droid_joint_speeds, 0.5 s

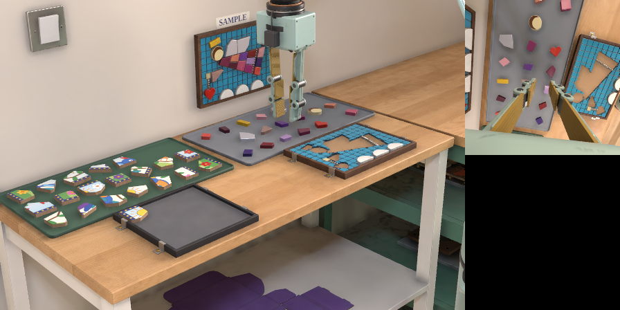R joints 1 28 113 -1 40 84, 697 -9 73, -2 -1 -100, -99 -11 2, 39. Torso joints 28. Camera -598 1236 723, 71 -58 -39, -64 -76 -2

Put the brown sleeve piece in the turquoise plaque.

[-0.06, 0.16, -0.19, 0.00, 0.05, 0.03, 0.78, 0.000]
